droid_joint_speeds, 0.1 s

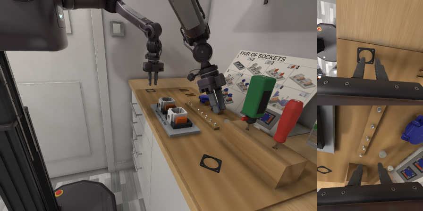R joints 99 14 -134 63 -69 -1 -150, 635 -271 83, 20 -45 -87, 93 37 3, 36. L joints 100 28 -125 84 -61 12 57, 536 177 55, -1 0 -100, 100 1 -1, 23. Torso joints 838. Base. Camera 220 -673 317, 36 84 -41, 93 -37 5

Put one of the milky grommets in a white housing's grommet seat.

[-0.38, -0.54, -0.31, -1.09, 0.08, 0.19, -0.52, 0.67, -0.02, -0.03, -0.02, -0.07, 0.03, 0.02, -0.03, 0.79, 0.005, 0.000, 0.000, 0.00]
